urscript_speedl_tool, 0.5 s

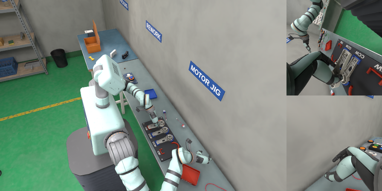R 346 919 467, 47 62 63, 80 0 -59, 23, tips 13 15 104, 13 64 105, 6 36 62. L 95 983 719, 34 93 13, -38 0 93, 14, tips 13 -21 104, 13 -56 105, 6 -38 53. Base. Camera 1080, 0 70 71, 100 0 0

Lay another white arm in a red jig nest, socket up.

speedl(in_tool([0.000, 0.000, -0.001, 0.00, 0.00, 0.00]), a=5) # right
rq_move(183) # right
set_thumb([0.000, 0.000, 0.000]) # right
set_index([0.000, 0.000, 0.000]) # right
set_middle([0.000, 0.000, 0.000]) # right
speedl(in_tool([0.000, -0.001, 0.000, 0.00, 0.00, 0.00]), a=5) # left
rq_move(254) # left
set_thumb([0.000, 0.000, 0.000]) # left
set_index([0.000, 0.000, 0.000]) # left
set_middle([0.000, 0.000, 0.000]) # left
set_base([-0.002, -0.224, -0.004])
